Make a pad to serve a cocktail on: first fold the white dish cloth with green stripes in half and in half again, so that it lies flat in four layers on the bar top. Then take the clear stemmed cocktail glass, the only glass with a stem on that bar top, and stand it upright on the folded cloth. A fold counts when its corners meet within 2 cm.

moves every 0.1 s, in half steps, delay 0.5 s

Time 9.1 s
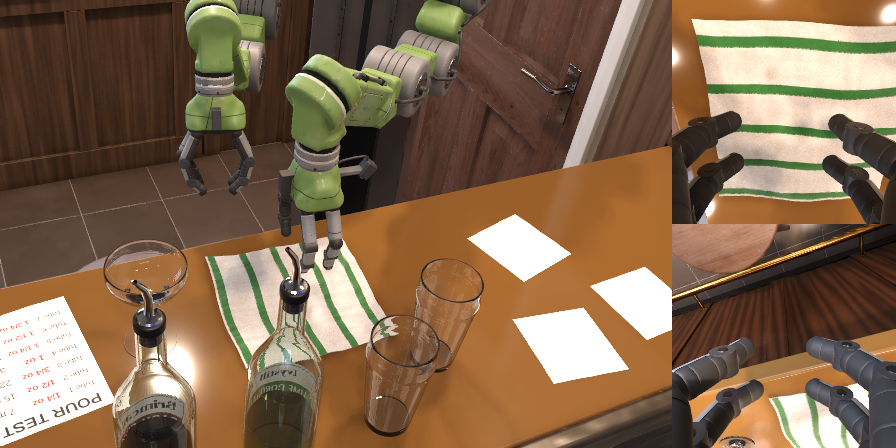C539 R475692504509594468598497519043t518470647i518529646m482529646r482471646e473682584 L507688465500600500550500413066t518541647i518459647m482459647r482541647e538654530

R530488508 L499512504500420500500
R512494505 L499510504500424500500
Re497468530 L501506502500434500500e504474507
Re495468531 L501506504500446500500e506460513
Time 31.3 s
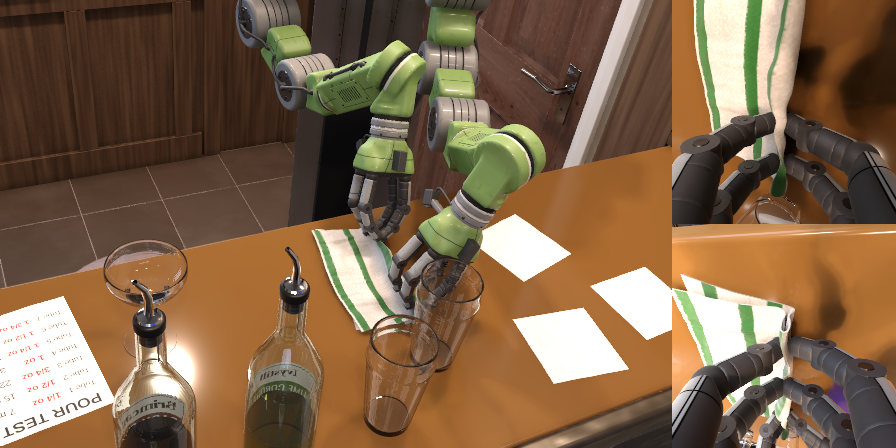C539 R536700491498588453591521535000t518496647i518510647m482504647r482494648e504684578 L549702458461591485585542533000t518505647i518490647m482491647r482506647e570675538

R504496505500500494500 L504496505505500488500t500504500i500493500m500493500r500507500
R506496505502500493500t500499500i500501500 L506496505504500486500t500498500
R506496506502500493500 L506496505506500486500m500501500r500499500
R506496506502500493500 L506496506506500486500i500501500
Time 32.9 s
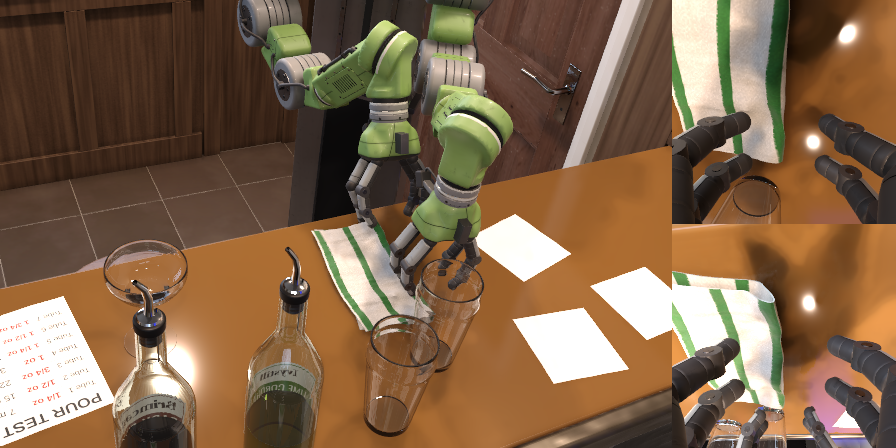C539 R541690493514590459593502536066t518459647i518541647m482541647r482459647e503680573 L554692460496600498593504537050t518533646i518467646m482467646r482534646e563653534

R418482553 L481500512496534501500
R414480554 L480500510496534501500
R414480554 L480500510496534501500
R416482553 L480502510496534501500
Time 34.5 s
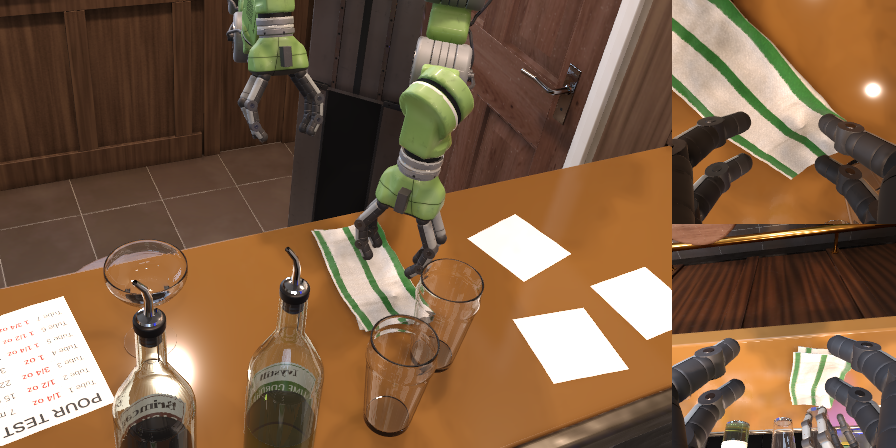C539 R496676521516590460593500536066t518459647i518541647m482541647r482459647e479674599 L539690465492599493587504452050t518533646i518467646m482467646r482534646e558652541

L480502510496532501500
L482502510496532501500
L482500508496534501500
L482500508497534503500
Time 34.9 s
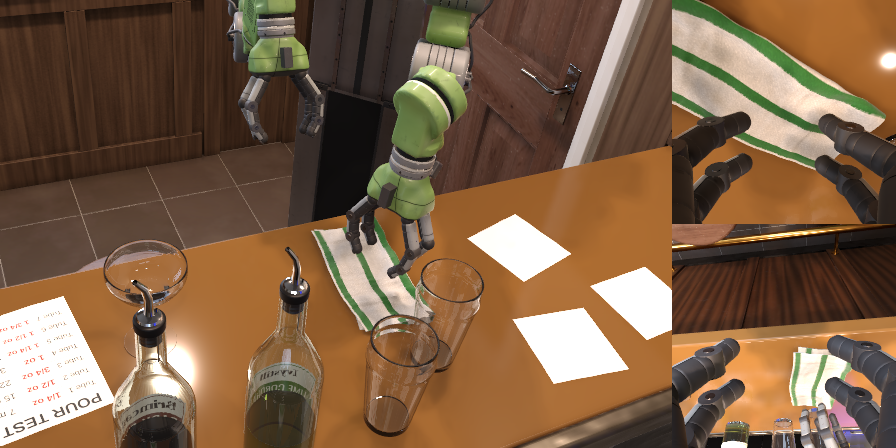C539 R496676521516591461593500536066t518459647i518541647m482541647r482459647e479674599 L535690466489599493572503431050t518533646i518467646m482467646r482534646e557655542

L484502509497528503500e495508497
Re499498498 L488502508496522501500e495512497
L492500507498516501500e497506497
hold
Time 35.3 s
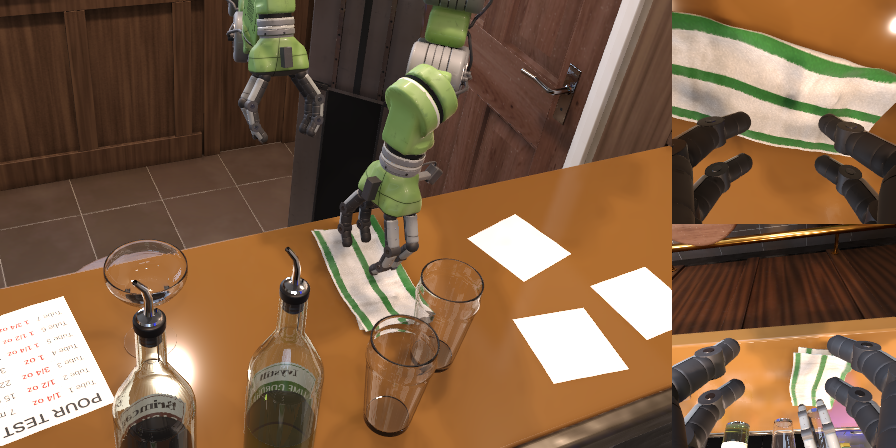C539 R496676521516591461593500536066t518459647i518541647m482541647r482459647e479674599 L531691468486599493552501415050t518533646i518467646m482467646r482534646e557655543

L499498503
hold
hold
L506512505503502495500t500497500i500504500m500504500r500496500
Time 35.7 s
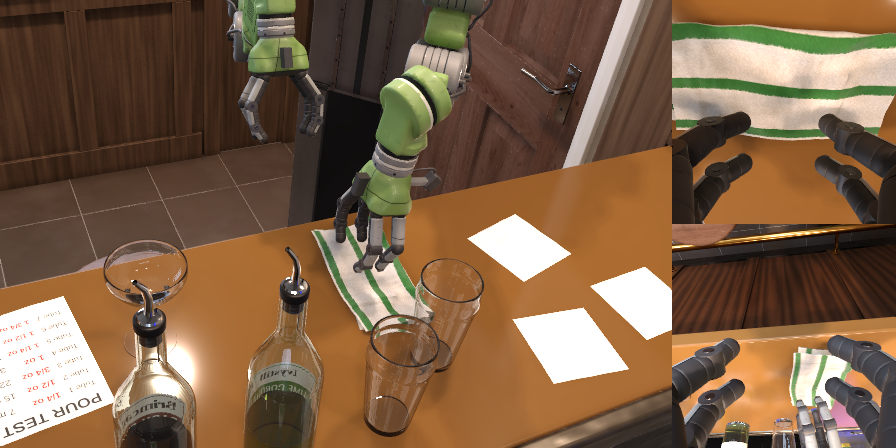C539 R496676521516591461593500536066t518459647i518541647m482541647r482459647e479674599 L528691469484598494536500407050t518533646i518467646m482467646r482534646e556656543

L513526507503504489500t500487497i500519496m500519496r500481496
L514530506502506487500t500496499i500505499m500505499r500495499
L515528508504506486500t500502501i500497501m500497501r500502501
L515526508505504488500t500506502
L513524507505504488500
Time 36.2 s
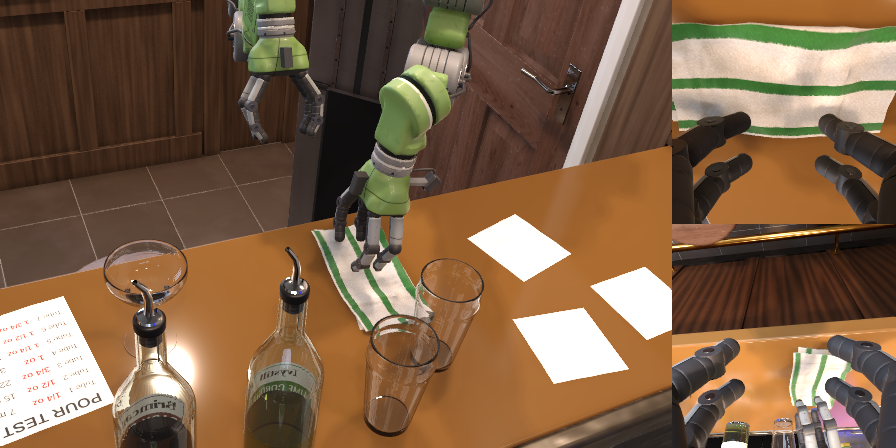C539 R496676521516591461593500536066t518459647i518541647m482541647r482459647e479674599 L528691469484598494536500407050t518533646i518467646m482467646r482534646e556656543

L511522507503504489500r500502500
L508516506501504491500
L504514505
L501512504
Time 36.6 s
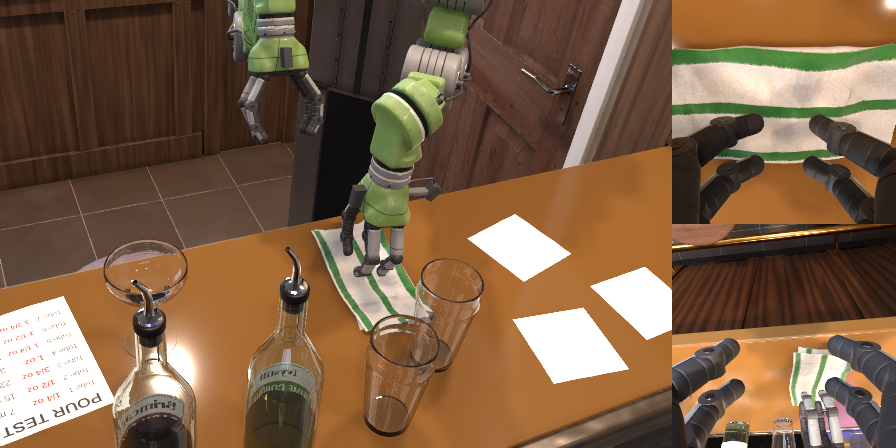C539 R496676521516591461593500536066t518459647i518541647m482541647r482459647e479674599 L532698470493600498531500405040t518529646i518473646m482473646r482527646e555657543

L501508502
L501508502
hold
Lr500501500
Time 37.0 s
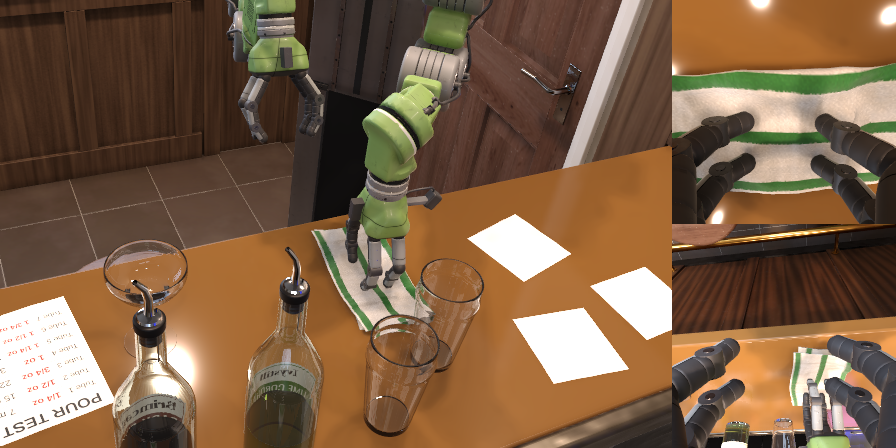C539 R496676521516591461593500536066t518459647i518541647m482541647r482459647e479674599 L534703471500600500529500404045t518531647i518469647m482469647r482530647e554658543

hold
Li500499500
Lt500497500i500502500m500502500r500498500
Lt500495500i500504500m500505500r500496500
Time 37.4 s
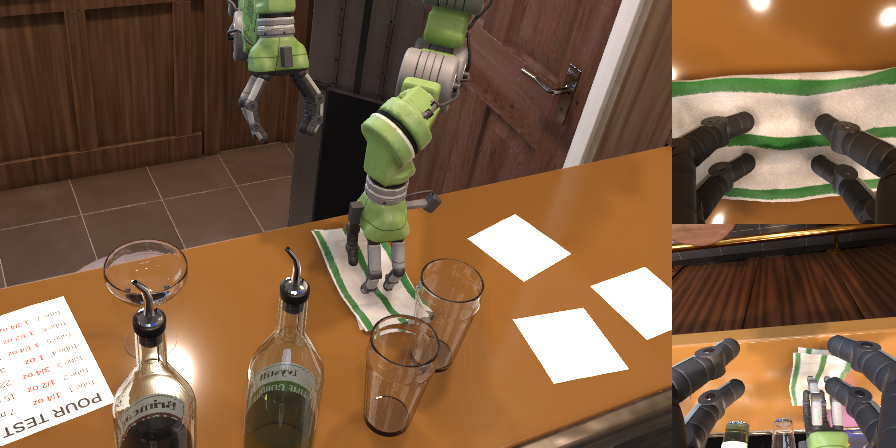C539 R496676521516591460593500536066t518459647i518541647m482541647r482459647e479674599 L534704471500600500529500404045t518531647i518470646m482469646r482531646e554659543

Lt500495500
Lt500495500i500504500r500496500
Lt500495500i500504500m500504500r500496500
Lt500495500i500504500m500504500r500496500
Lt500495500i500504500m500504500r500496500
Lt500495500i500504501m500504501r500496501
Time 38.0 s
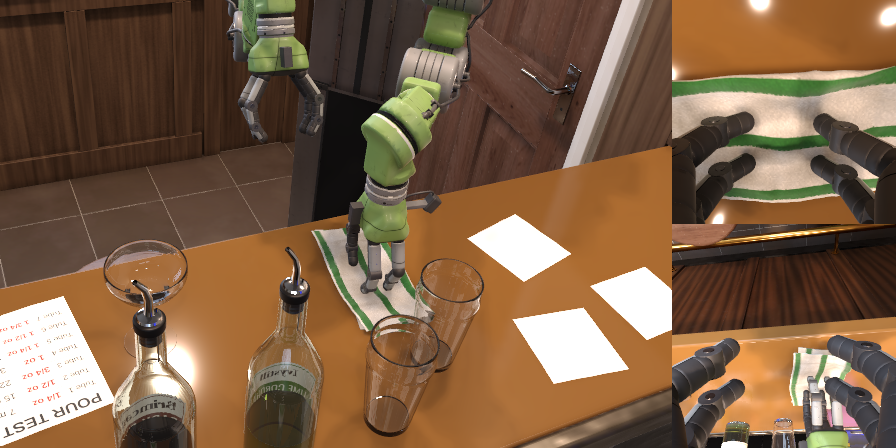C539 R496676521516591461593500536066t518459647i518541647m482541647r482459647e479674599 L534704471500600500529500404040t518527647i518471646m482471646r482529646e554659543

Lt500495500i500504501m500504501r500496501
Lt500495500i500504500m500504500r500496500
Lt500495500i500505500m500505500r500495500
Lt500495500i500505500m500505500r500495500
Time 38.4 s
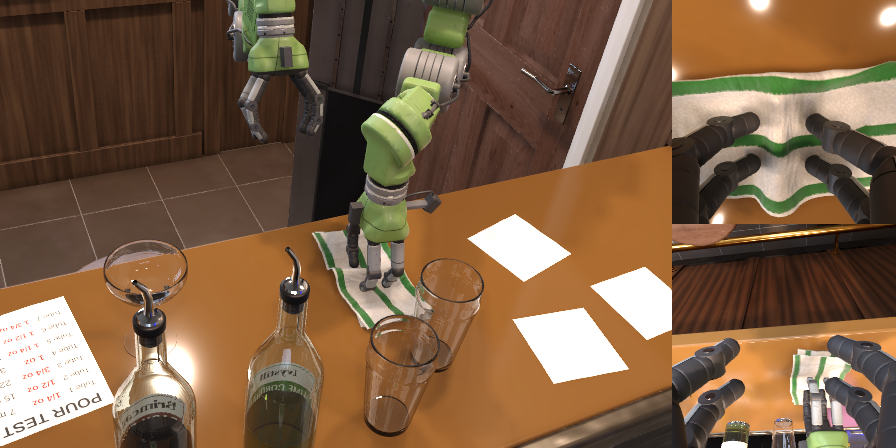C539 R496676521516591461593500536066t518459647i518541647m482541647r482459647e479674599 L534704471500600500529500404031t518522647i518475646m482475646r482524646e554659543

Lt500495500m500505500r500495500
Lt500495500i500504500m500504500r500495500
Lt500495500i500504500m500504500r500495500
Lt500495500i500504500m500504500r500496500
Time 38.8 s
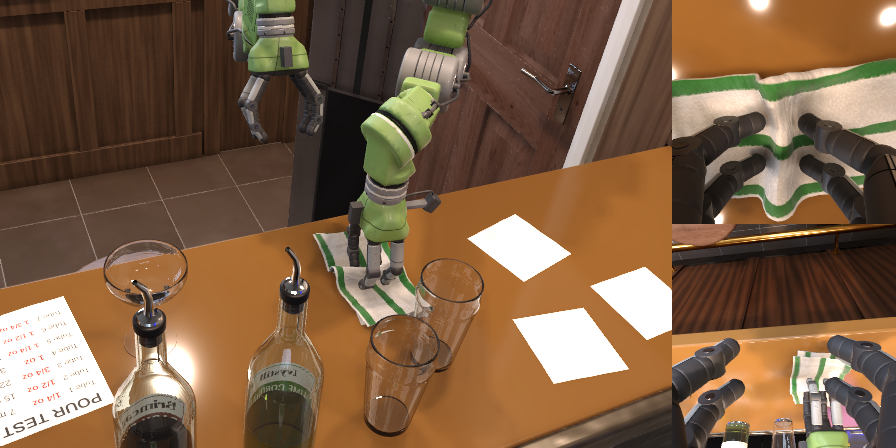C539 R496676521516591461593500536066t518459647i518541647m482541647r482459647e479674599 L534704471500600500529500404021t518516647i518479646m482479646r482520647e554659543

Lt500495500i500504500m500504500r500496500
Lt500495500i500504500m500504500r500496500
Lt500495500m500504500r500496500
Lt500495500i500504500m500504500r500496500
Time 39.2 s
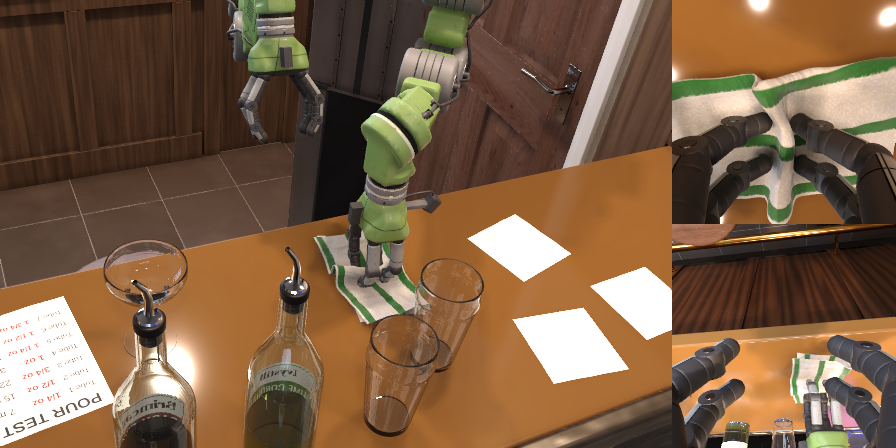C539 R496676521516591461593500536066t518459647i518541647m482541647r482459647e479674599 L534704471500600499529499404010t518510647i518484646m482484646r482514646e554659543

Lt500500499i500505500m500505500r500495500
Lt500501499i500501500m500506500r500495500
Lr500494499
Lt500492497i500510496m500511495r500489495
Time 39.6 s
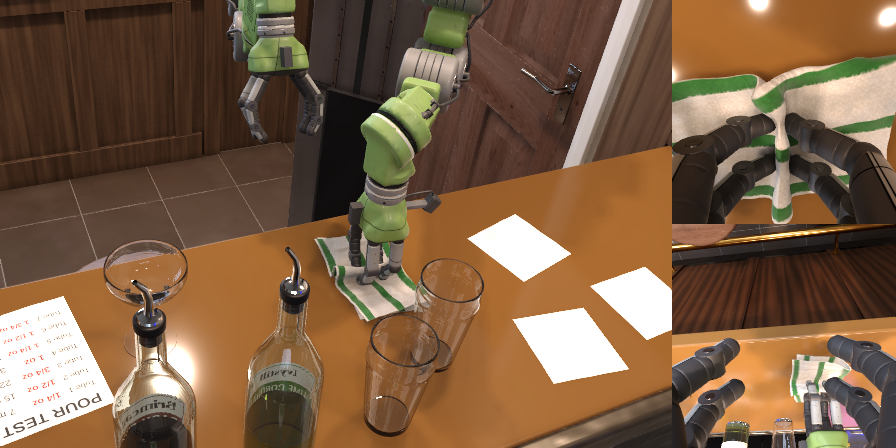C539 R496676521516591461593500536066t518459647i518541647m482541647r482459647e479674599 L534704471500600499529499404002t518505647i518487646m482488646r482509646e554659543

Lt500479489i500529484m500529483r500471482
Lt500468478i500543469m500543467r500457466
Lt500466474i500547463m500547462r500455461
Lt500466475
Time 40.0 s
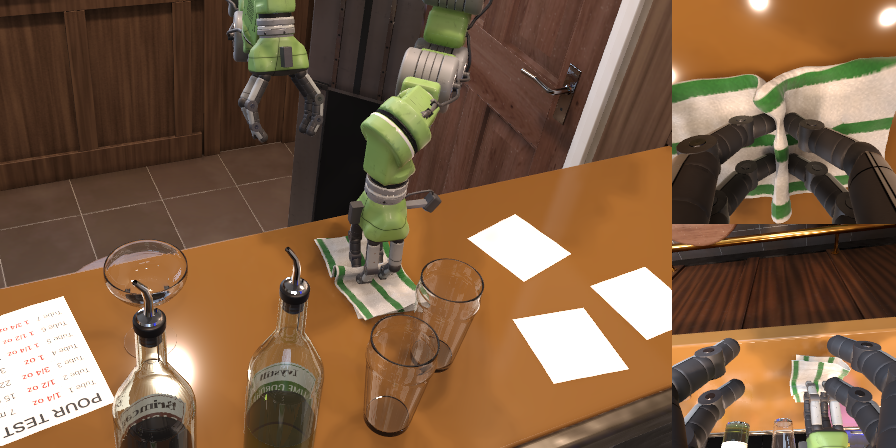C539 R496676521516591460593500536066t518459647i518541647m482541647r482459647e479674599 L534703471500600499529499404002t518506647i518487647m482489648r482508648e554659543

Li500547464m500546463r500456463
hold
hold
L500492500501500502500
L501474497499500504500
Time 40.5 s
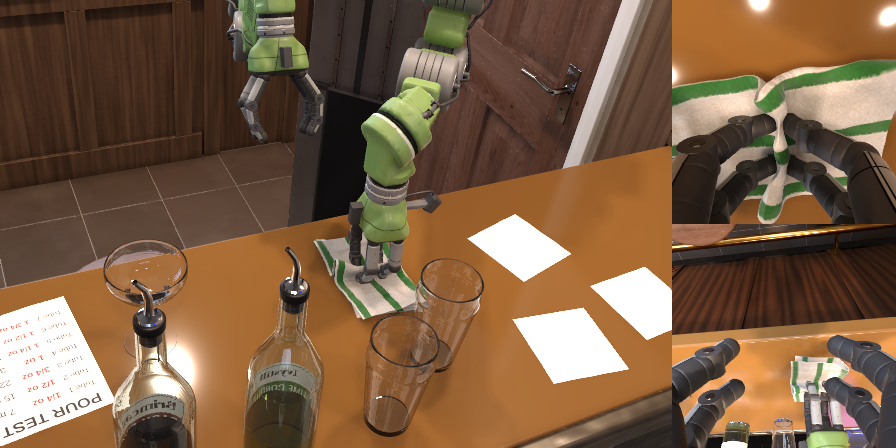C539 R496676521516591461593500536066t518459647i518541647m482541647r482459647e479674599 L534704471500600500529500404000t518504646i518488646m482490646r482506646e554659543

L505452494498500507500
L508436491497500509500e508476487
L508430487497500509500
L510432480497500509500
L513436473499500509500e508464466
L514442471499500509500e508466466
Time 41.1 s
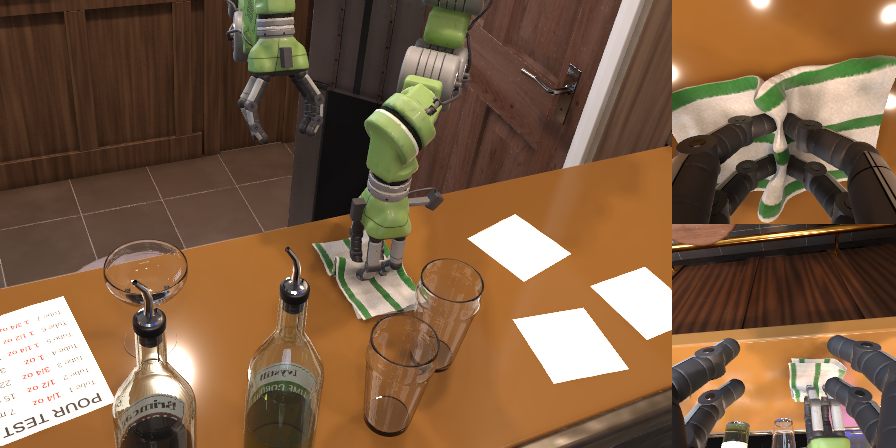C539 R496676521516591461593500536066t518459647i518541647m482541647r482459647e479674599 L534699469497600499529500404000t518504646i518488646m482490646r482506646e555656542

L511452474498500507500e507470475
L507464483497500505500e504480480
L502480493e501492489
hold
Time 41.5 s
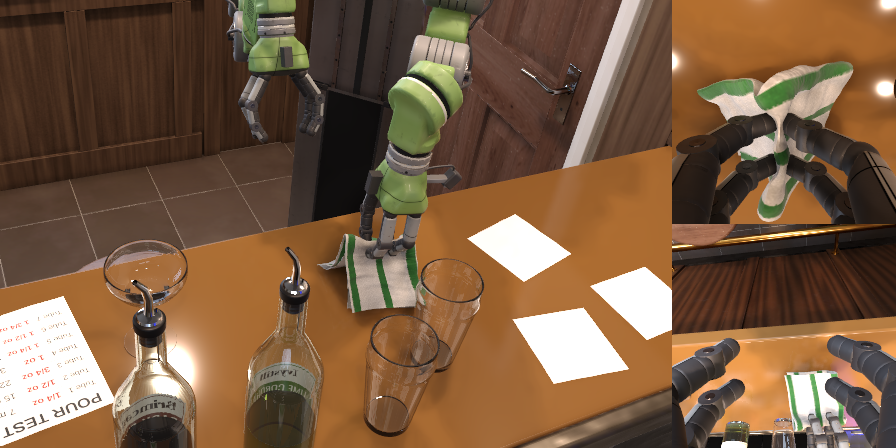C539 R496676521515591460593500536066t518459647i518541647m482541647r482459647e479674599 L537683464489599498529501404000t518504646i518488646m482490646r482506646e557648537

L501498504
hold
hold
hold
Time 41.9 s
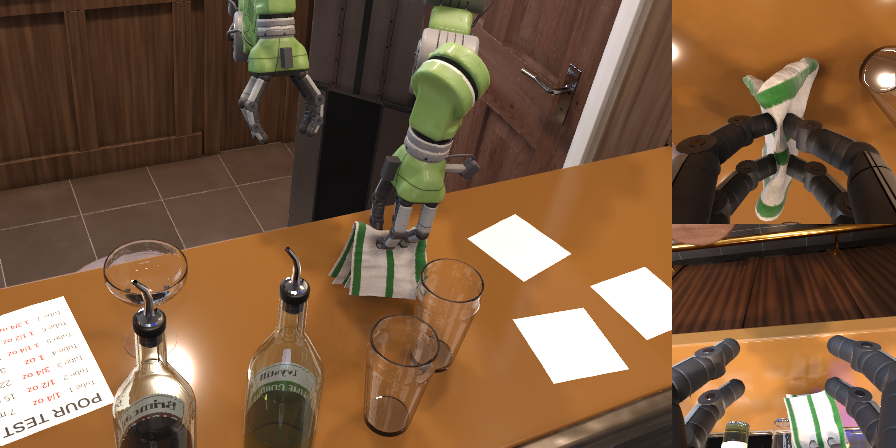C539 R496676521515591461593500536066t518459647i518541647m482541647r482459647e479674599 L538677460486599497528501404000t518504646i518488646m482490646r482506646e558643533

L499500503
hold
hold
hold
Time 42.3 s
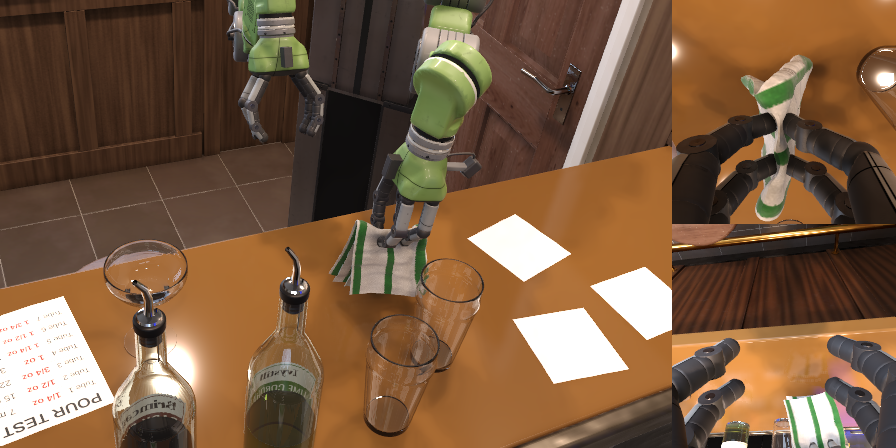C539 R496676521516591461593500536066t518459647i518541647m482541647r482459647e479674599 L538677460486599497528501404000t518504646i518488646m482490646r482506646e558643533

hold
hold
hold
hold
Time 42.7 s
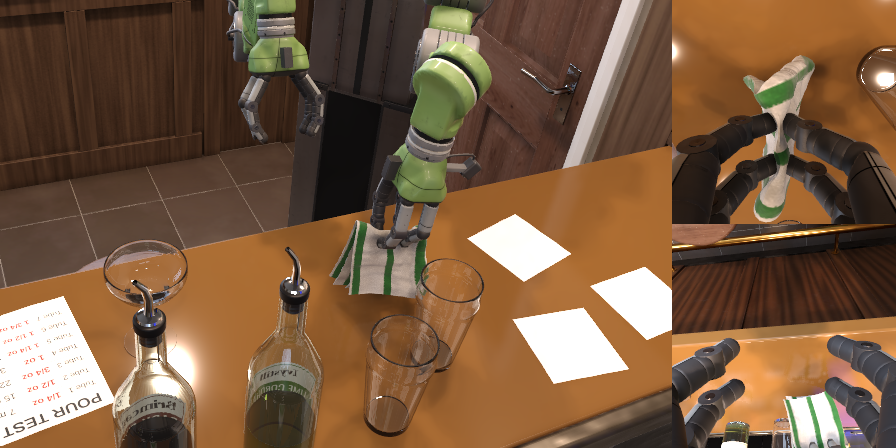C539 R496676521515591461593500536066t518459647i518541647m482541647r482459647e479674599 L538677460486599497528501404000t518504646i518488646m482490646r482506646e558644533

hold
hold
hold
hold
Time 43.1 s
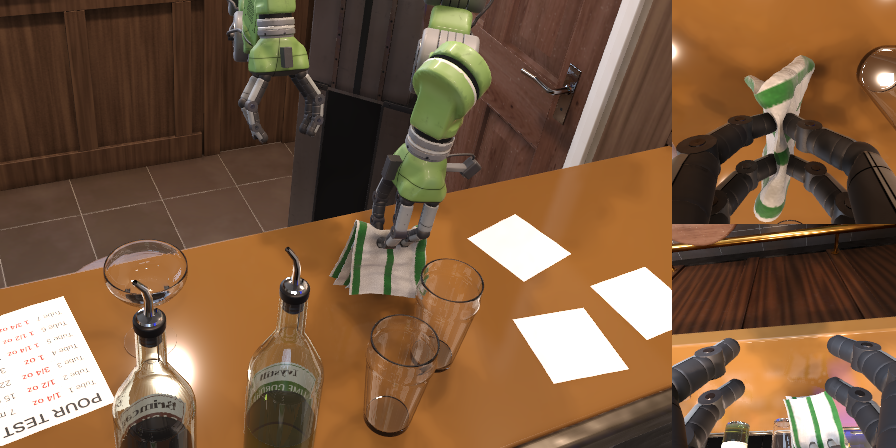C539 R496676521515591461593500536066t518459647i518541647m482541647r482459647e479674599 L538677460486599497528501404000t518504646i518488646m482490646r482506646e558644533

hold
L499500504
L497506516495498497500
L490512528491498497500
L487520538488500495500
L484526543488500495500
L484532543488500495500
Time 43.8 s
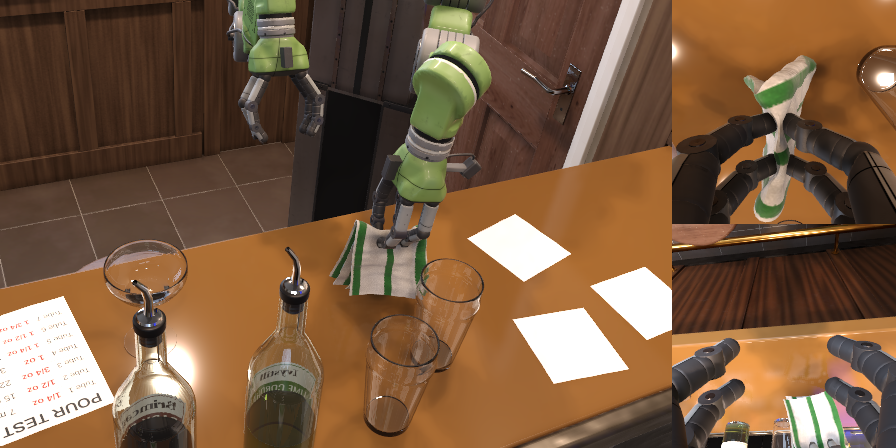C539 R496676521515591461593500536066t518459647i518541647m482541647r482459647e479674599 L538677460486599497528501404000t518504646i518488646m482490646r482506646e558644533

L485534540486500494500
Re499498498 L487534538486500494500e495564544
L485532538486500494500e494566542
Re501500496 L485534540486500494500e495564544
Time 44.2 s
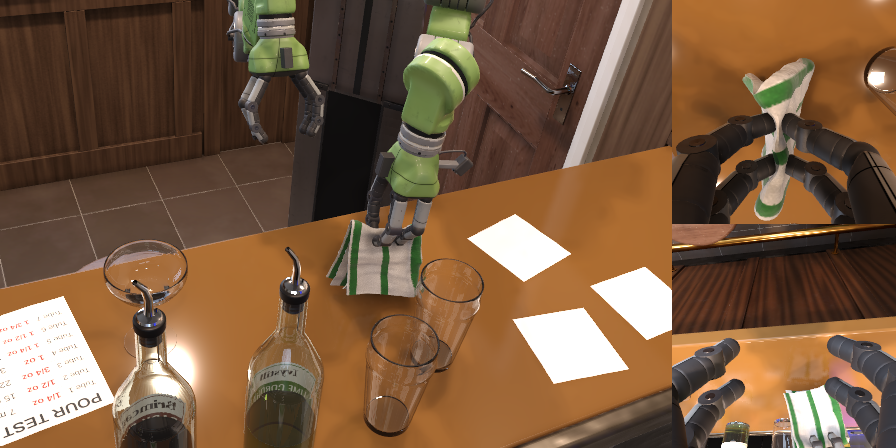C539 R496676521516591461593500536066t518459647i518541647m482541647r482459647e479674599 L536681465489599489529493405000t518504646i518488646m482490646r482506646e557653542

Re499498498 L486532542486500494500e498560549
L486530542484500495500
L485528545484500495500
L485528545486500494500
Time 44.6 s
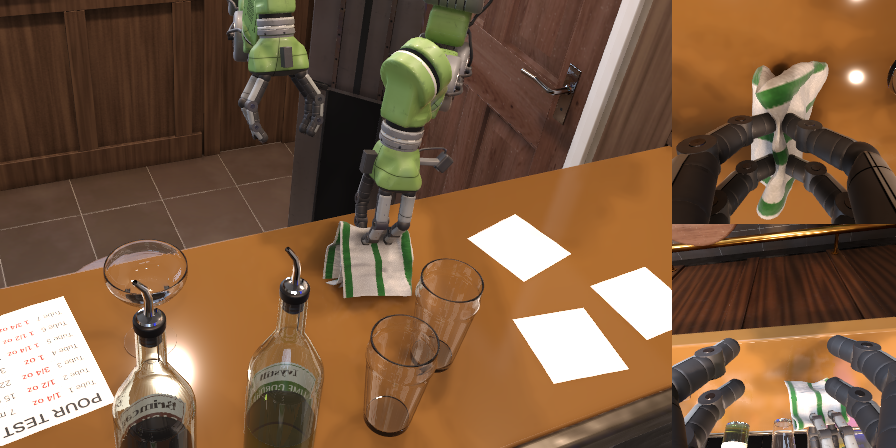C539 R496676521516591461593500536066t518459647i518541647m482541647r482459647e479674599 L533688473493597478529481406000t518504646i518488646m482490646r482506646e556667553

L484526543486500494500
L487522538488500495500e509524548
L489514531491500497500
L493508519
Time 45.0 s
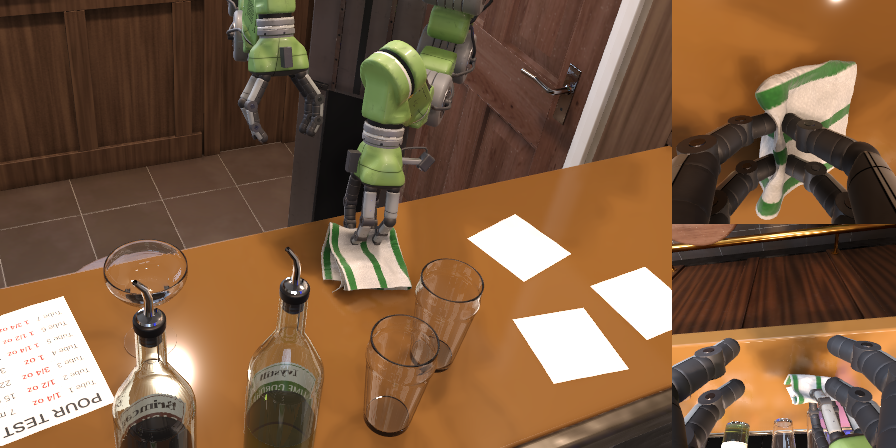C539 R496676521516591461593500536066t518459647i518541647m482541647r482459647e479674599 L530695482497594467528469409000t518504646i518488646m482490646r482506646e556679564

hold
hold
L501498502
L501496502499500498500
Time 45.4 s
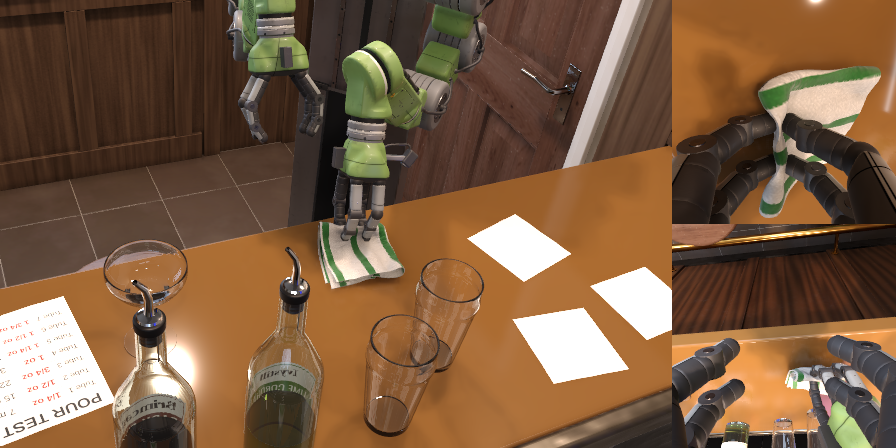C539 R496676521516591461593500536066t518459647i518541647m482541647r482459647e479674599 L527700490501590457527459413000t518504646i518488646m482490646r482506646e558685575

L502488499493500498500
L503478497488500495500
L505472494486500494500
L503468491484500495500
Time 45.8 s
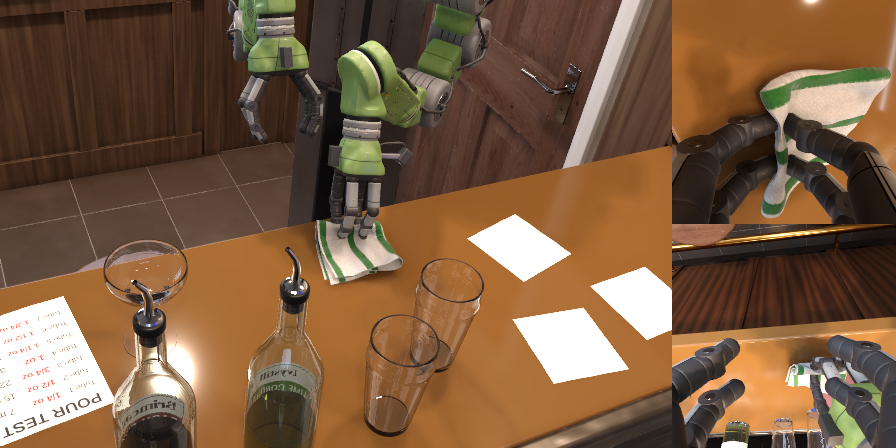C539 R496676521516591461593500536066t518459647i518541647m482541647r482459647e479674599 L527701491501590456526458413000t518504646i518488646m482490646r482506646e558685575

L505470488484500495500
L506472486484500495500
L506474486486500494500
L505478488488500495500
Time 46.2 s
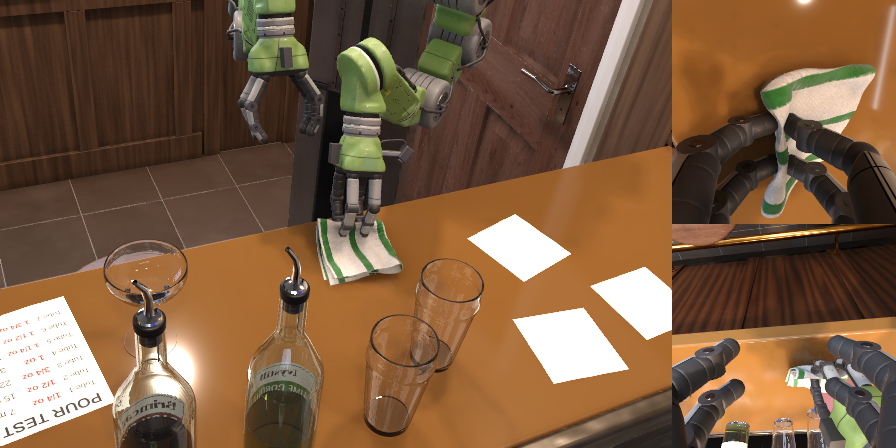C539 R496676521516591461593500536066t518459647i518541647m482541647r482459647e479674599 L527698490503587451525452416000t518504646i518488646m482491646r482506646e558686576

L502484493
hold
hold
hold
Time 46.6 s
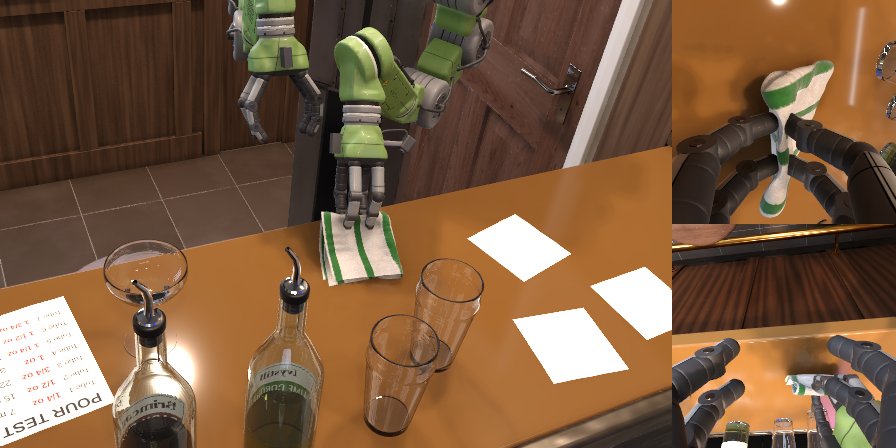C539 R496676521516591461593500536066t518459647i518541647m482541647r482459647e479674599 L528692487507581442523442422000t518504646i518488646m482491646r482506646e558686576

hold
L499494503493500498500
L496488501489500497500
L490488501491500499500
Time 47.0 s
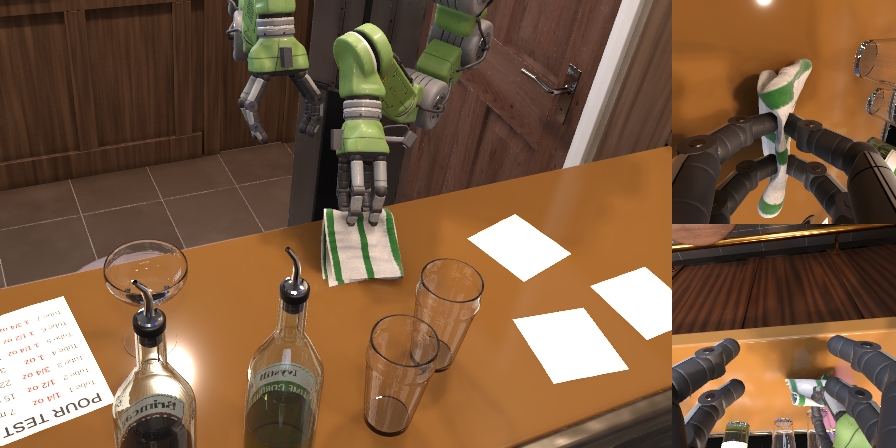C539 R496676521516591461593500536066t518459647i518541647m482541647r482459647e479674599 L529689485508579439522439424000t518504646i518488646m482491646r482506646e557686576

L485492500495500497500
L485496498
L487498498497500499500
L491498499
L496498501498502501500
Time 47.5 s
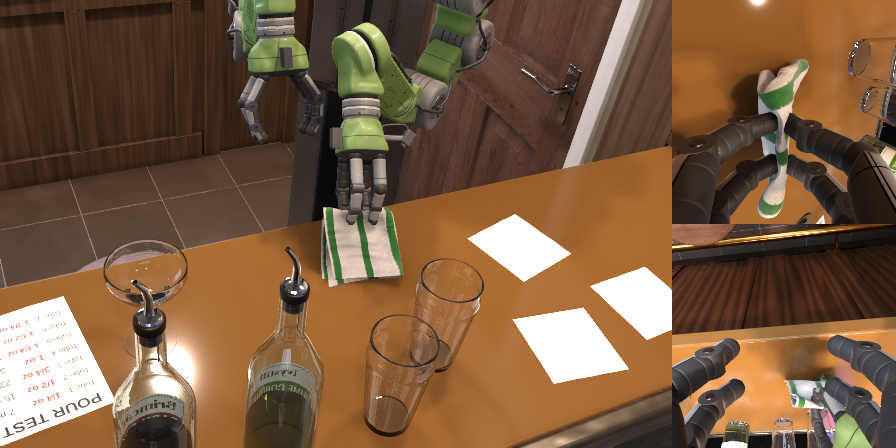C539 R496676521516591461593500536066t518459647i518541647m482541647r482459647e479674599 L528688485509575435521435427000t518504646i518488646m482491646r482506646e557687576

hold
hold
hold
hold
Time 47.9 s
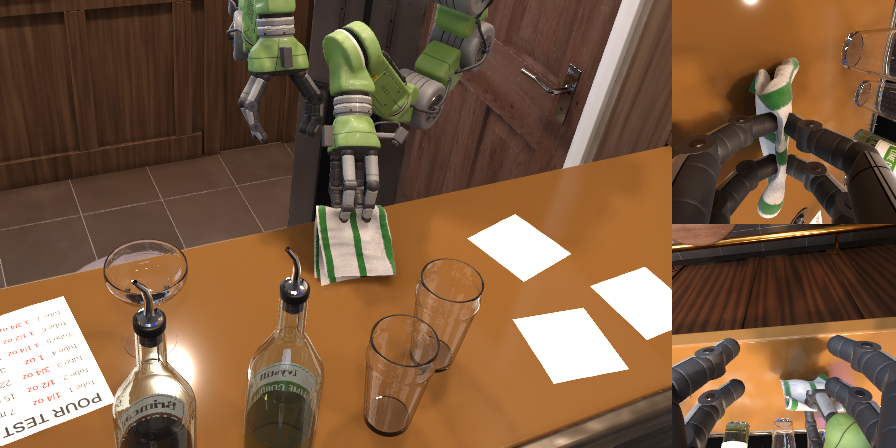C539 R496676521516591461593500536066t518459647i518541647m482541647r482459647e479674599 L525687484510574433521433429000t518504646i518488646m482491646r482506646e556687575

hold
Le496506495
Re499498498 Le489520487
Le483528478
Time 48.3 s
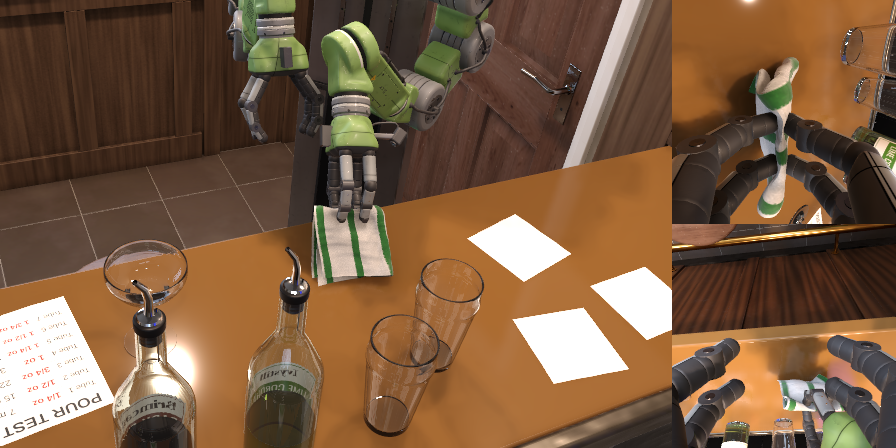C539 R496676521516591461593500536066t518459647i518541647m482541647r482459647e479674599 L525687484509574433520433429000t518504646i518488646m482491646r482506646e556687576

Re500498500 Le483530478
Le481532474
Re501500496 L501498502e482530476
Re499498498 Le482526476
Le483522478
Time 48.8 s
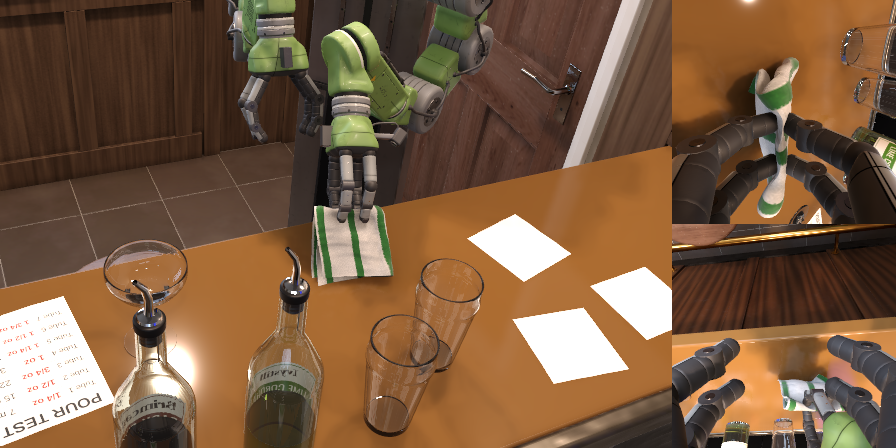C539 R496676521516591461593500536066t518459647i518541647m482541647r482459647e479674599 L525687484509574433520433429000t518504646i518488646m482491646r482506646e554690574

Re501502497 L499500504e486520481
L495504510500498500500
L489510518
L484518522504498501500
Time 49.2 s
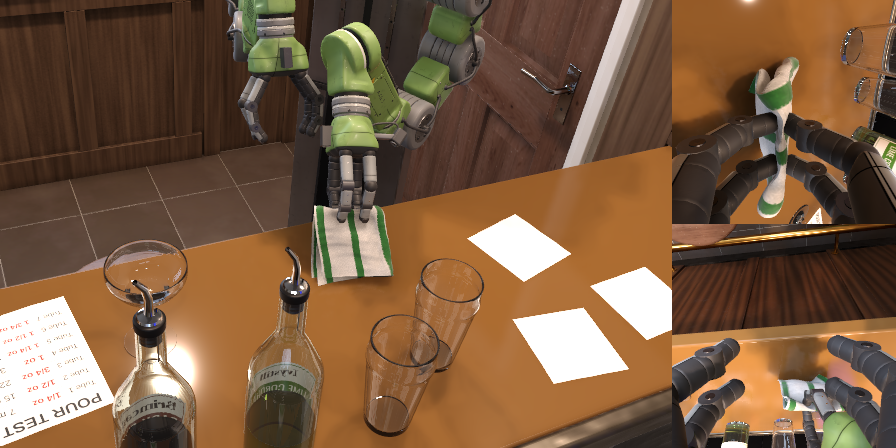C539 R496676521516591461593500536066t518459647i518541647m482541647r482459647e479674599 L525687484509574433520433429000t518504646i518488646m482491646r482506646e551697569

L483520518509500501500
L481524512509500503500
L482526510512500505500
L483526507514500506500
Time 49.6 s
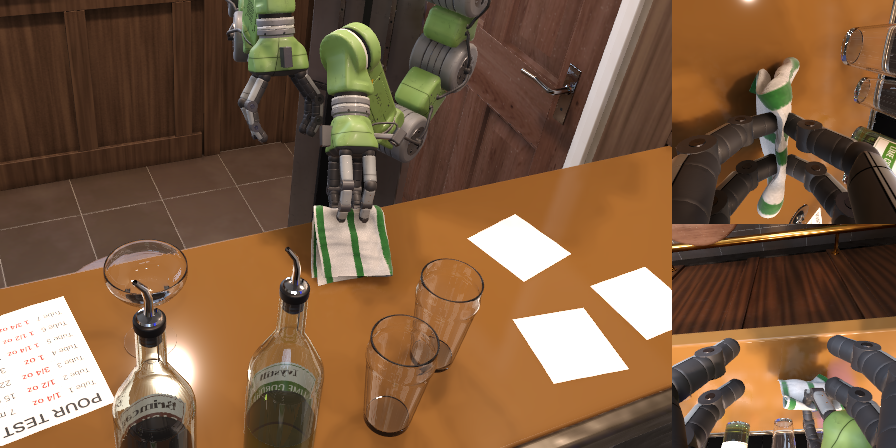C539 R496676521516591461593500536066t518459647i518541647m482541647r482459647e479674599 L524688485509574433521433429000t518504646i518488646m482491646r482506646e549700568

L485526507517500507500
L485526507517500507500
L489522505516500505500
L493514504509500503500
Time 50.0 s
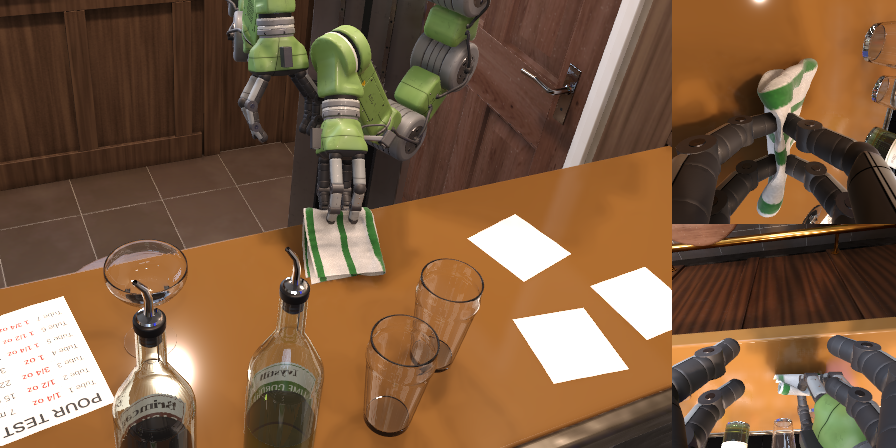C539 R496676521516591461593500536066t518459647i518541647m482541647r482459647e479674599 L520693488508578438522438425000t518504646i518488646m482491646r482506646e548700568

hold
hold
hold
hold
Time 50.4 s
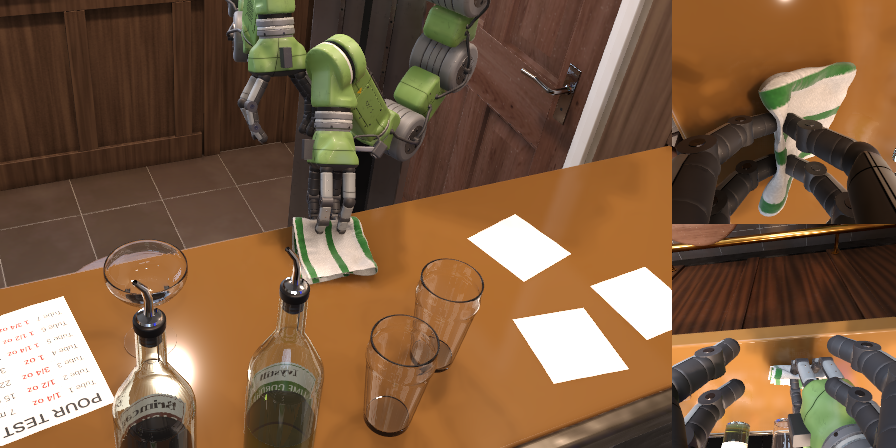C539 R496676521516591461593500536066t518459647i518541647m482541647r482459647e479674599 L516699489505585448525448418000t518504646i518488646m482491646r482506646e548698566

hold
L500498500507500502500t500471479i500543469m500542468r500459468
L502496499512500505500t500493493i500520488m500519488r500483488
L503496501512500505500t500525501i500485500m500483500r500520500
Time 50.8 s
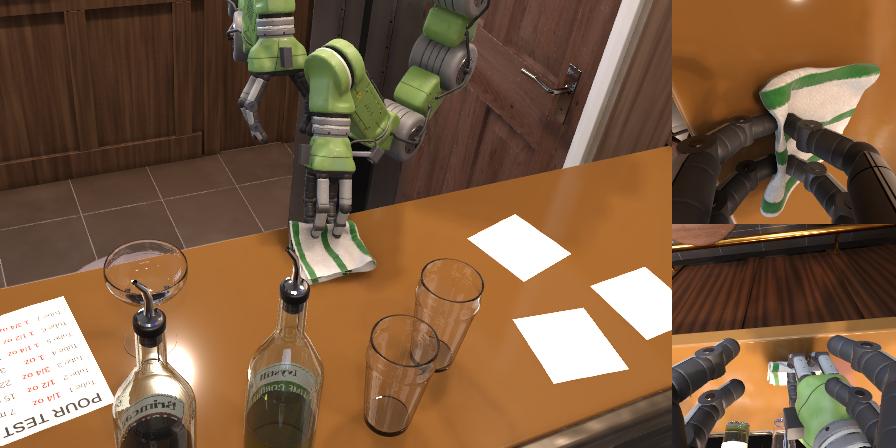C539 R496676521516591461593500536066t518459647i518541647m482541647r482459647e479674599 L516700490504587450526451417000t518504646i518488646m482491646r482506646e548698566

L503498501512500505500t500533501i500468501m500467500r500536501
L501498502512500505500t500540501i500461502m500462501r500541501e503476491
L501496502512500505500t500522500i500476501m500476501r500526501
L501496502514500506500t500508500m500491500r500509500
L501498502516500505500t500499500i500496500m500499500
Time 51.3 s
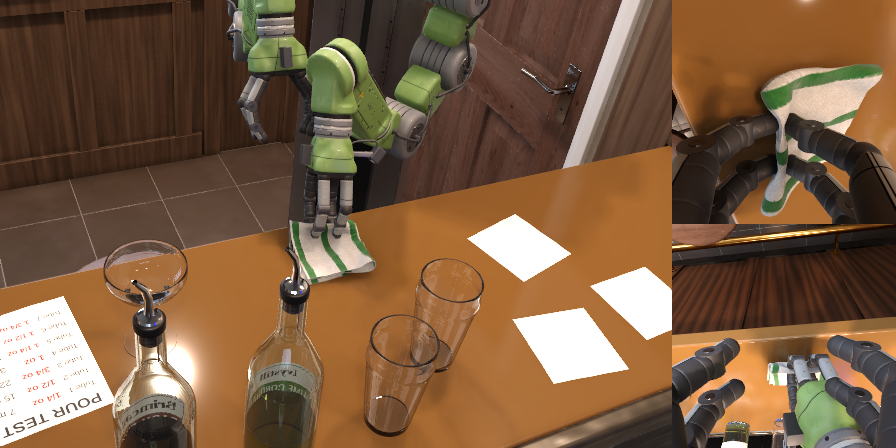C539 R496676521516591461593500536066t518459647i518541647m482541647r482459647e479674599 L516700489502590456527457414002t518509645i518491644m482490645r482507644e548695564

L502496499516500505500i500497500m500501500r500499500
L502494499517500507500i500499500
L502496499517500507500i500501500
L501494502514500506500
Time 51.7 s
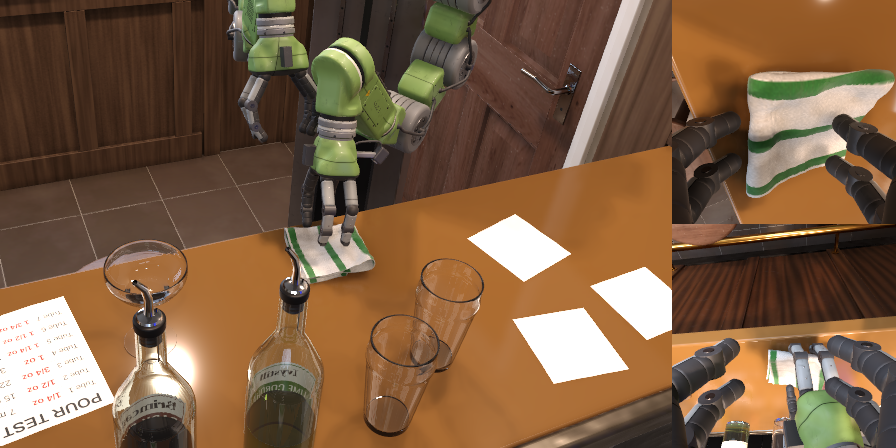C539 R496676521516591461593500536066t518459647i518541647m482541647r482459647e479674599 L516700490498594465528467410070t518545647i518458646m482456647r482544647e549690562

L501480502514500506500
L500466500517500507500
L502452499519500507500
L502448499519500507500
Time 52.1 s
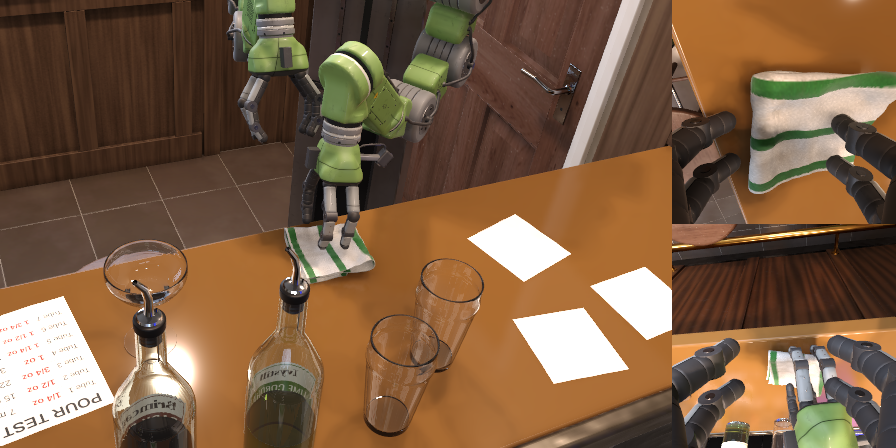C539 R496676521516591461593500536066t518459647i518541647m482541647r482459647e479674599 L516700489494597478529481406071t518543647i518456646m482457647r482543647e550682559

L503466501512500505500
L501488504
hold
hold
